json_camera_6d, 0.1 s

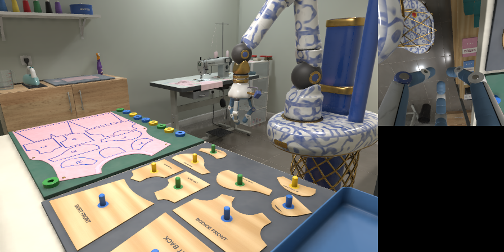R 199 -25 1025, 3 95 32, -100 4 -3, 25, tips 0 -21 146, 18 10 146, -18 10 146. Base. Camera 386, -3 -95 -32
{"arm": {"position": [0.199, -0.025, 1.025], "rotation": [0.039, 0.316, -0.948, -0.999, 0.038, -0.029], "gripper": 0.025, "thumb": [0.000, -0.021, 0.146], "index": [0.018, 0.010, 0.146], "middle": [-0.018, 0.010, 0.146]}, "base": [0.000, 0.000, 0.000]}

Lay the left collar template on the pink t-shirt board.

{"arm": {"position": [0.199, -0.025, 1.025], "rotation": [0.040, 0.316, -0.948, -0.999, 0.038, -0.029], "gripper": 0.026, "thumb": [0.000, -0.021, 0.146], "index": [0.018, 0.011, 0.147], "middle": [-0.018, 0.010, 0.147]}, "base": [0.002, 0.000, 0.025]}
